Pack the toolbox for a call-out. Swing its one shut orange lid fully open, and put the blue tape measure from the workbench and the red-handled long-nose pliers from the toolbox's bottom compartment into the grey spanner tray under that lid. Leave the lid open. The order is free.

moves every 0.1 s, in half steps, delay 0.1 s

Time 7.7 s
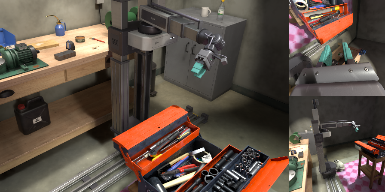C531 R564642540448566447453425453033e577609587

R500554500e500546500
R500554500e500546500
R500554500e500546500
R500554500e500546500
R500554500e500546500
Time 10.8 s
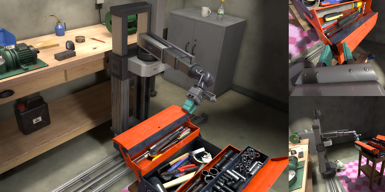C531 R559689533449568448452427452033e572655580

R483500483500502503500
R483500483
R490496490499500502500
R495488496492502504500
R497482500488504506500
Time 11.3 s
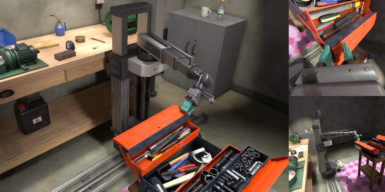C531 R556688530448567448452426452034e570656577

R496480502482508506500
R493478505477510502500
R484482507477514497500
R475488508478516492500
R470490509478518489500
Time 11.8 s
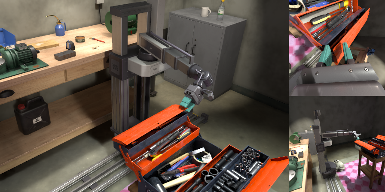C531 R554684531442558442449420470033e571655581

R468490510475518487500
R471486513472520487500
R476484514470520489500
R480482515470520489500
R485482516467518486500
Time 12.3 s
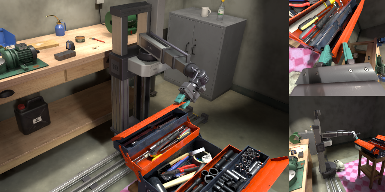C531 R547680534439550439435424503033e566656586

R487482516469518485500
R486484517467518483500
R486486517468518482500
R486488520470518480500
R488490518470518480500
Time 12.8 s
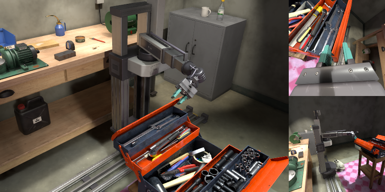C531 R544677538436543436427439531033e564656591

R485490519471518479500
R485494519472516477500
R484496520472516474500
R485498519472516474500
R485498519472516474500
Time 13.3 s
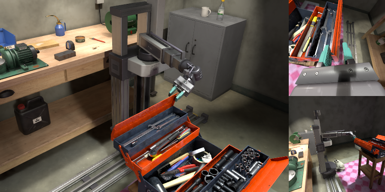C531 R540675543435540435424467556033e560656596

R485500519475516474500
R484504520476516473500
R485506519477518471500
R485506519476518470500
R486508517476518470500
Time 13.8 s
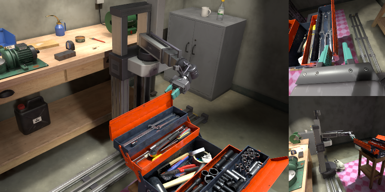C531 R536676548435541436430501571033e556656601

R488510518478518470500
R489512517480518468500
R489514517478520467500
R489514517479520465500
R490516515481520466500
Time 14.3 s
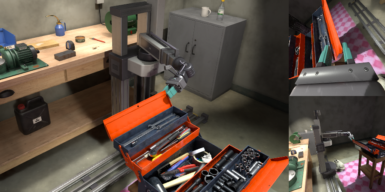C531 R532679553438548438451539578033e551656606

R493514512484518469500
R495512509487516474500
R496510507491514482500
R496508505494510488500
hold
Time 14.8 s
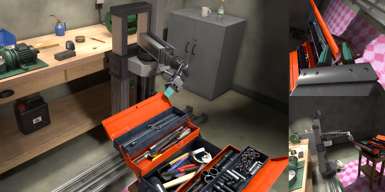C531 R530682555441555441472555579033e549655607

R500502500498500499500
hold
hold
hold
hold
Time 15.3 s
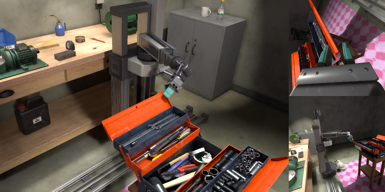C531 R530682555441555440473556578033e549656607

hold
hold
hold
B500504500
B500515500
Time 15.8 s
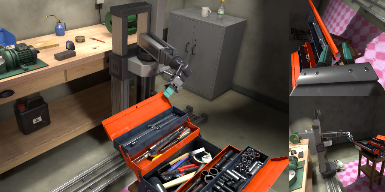C531 R530682555441555440473556578033e549656607

B500526500
B500526500
B500514500
hold
hold
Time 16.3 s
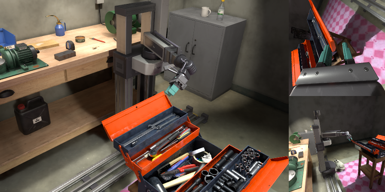C531 R537682562441554440472556578033e556656614

hold
hold
hold
R516500505
R536500506
R563500489
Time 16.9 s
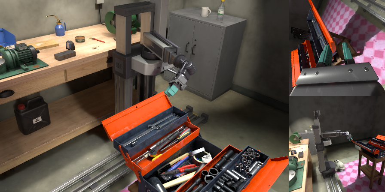C531 R538682562441555440473556578033e556656614

R582500463500500500490
R587500434
R579502412
R566502397
R556504391503498497500
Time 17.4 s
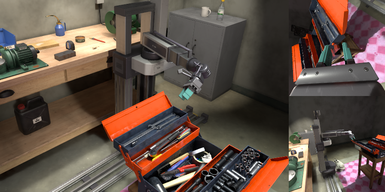C531 R557682551441555441473556578033e574656601

R550514388508494494500
R547524389514492489500
R544532389518488484500
R542540392522486479500
R532542397526484477500
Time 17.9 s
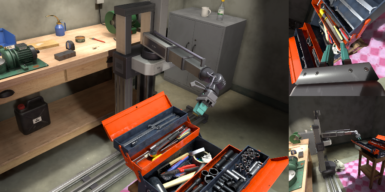C531 R571687522448564444473550582023e585656571

R524542401527482476500
R512540406527484476500
R501536413527484476500
R486530416526484477500
R472524420522486479500
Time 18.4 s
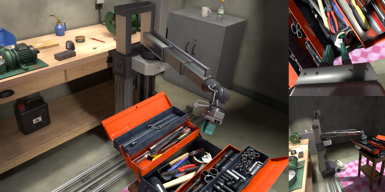C531 R577698494471586458469533589023e580656535

R455518425520490482500
R442514429516492487500
R432508434510494490500
R429504442505496494500
R440502456503498497500
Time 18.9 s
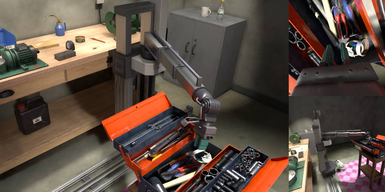C531 R565701477484594469465524591023e567656516

R459502472501498498500
R479500485
R489500494
hold
hold
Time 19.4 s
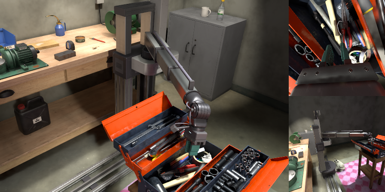C531 R556702469487594470464524590023e557656508

hold
R500504500
R500514500e501514498
R500530500e501530498
R500546500e500540497
R500558500e499546494
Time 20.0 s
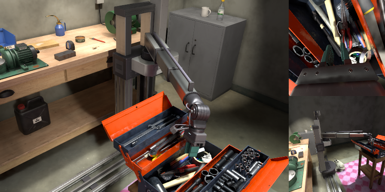C531 R556705469486594470464524590023e557659509

R500560500e499546494
R500558500e500546497
R500558500e500546497
R500556500e500544497
R500558500e500546497
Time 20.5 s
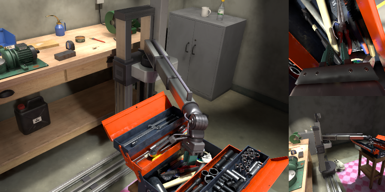C531 R556717469487595471464523591023e557671508

R500552500e502546501
R500538500e503540503
R500520500
hold
hold
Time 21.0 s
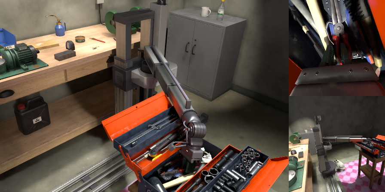C531 R556727470487594470464524590023e557682509

hold
hold
hold
hold
hold
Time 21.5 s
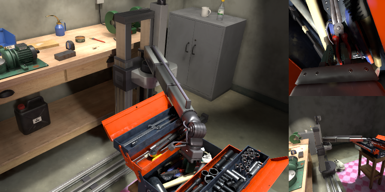C531 R556727470487594470464524590023e557681509

hold
hold
hold
hold
hold
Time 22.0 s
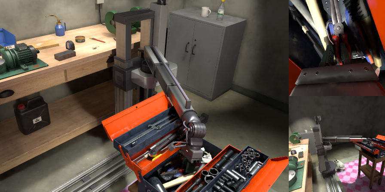C531 R556727470487594470464524590023e557681509

R500500497500500500477
hold
hold
hold
hold
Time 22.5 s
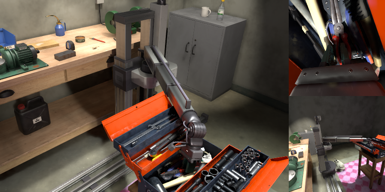C531 R556727470487595470464523590019e557681508

hold
hold
hold
hold
R501496498
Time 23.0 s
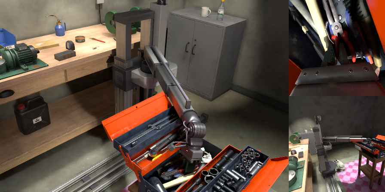C531 R556727470487595470464523590016e557681508

R501488498e501486498
R501474498e501474498
R500462500e501462498
R500450500e502456501
R499442502e503454505
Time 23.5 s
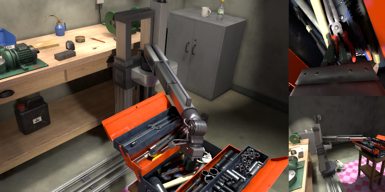C531 R556723469487594470464524590016e557677508

R499438502e503454505
R500440500e503454503
R500442500e503454500
R500442500e501454498
R500442500e502456501
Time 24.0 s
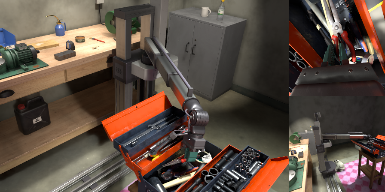C531 R556710469486594469464525590016e558664509

R500442500e502454501
R500440500e502454501
R500442500e500454500
R500444500e500456500
R500442500e500454500
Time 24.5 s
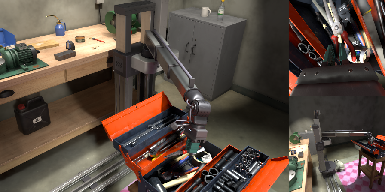C531 R556696469486594469464525590016e558649509

R500440500e502454501
R499442502e502454501
R499446502e500454500
R500458500e499456494
R500472500e499472494
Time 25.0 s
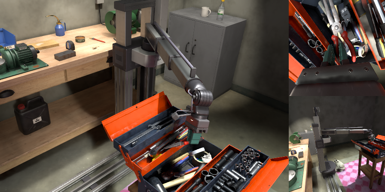C531 R556685469486594469464524590016e557639509

R500488500
hold
hold
hold
R500498503
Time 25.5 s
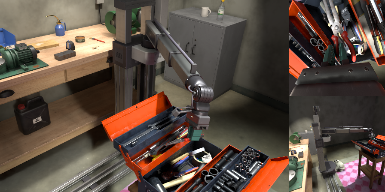C531 R556682469487594470464524590016e557636508

R497500516502500501500
R492500535505498504500
R482502563511492506500
R475504588518486510500
R469506604524482512500
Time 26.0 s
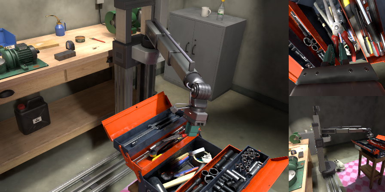C531 R553682479485595474460518590016e556635514

R466506612530478514500
R462504616531478515500
R462500613529480516500
R467498607521486512500
R473498597513492506500
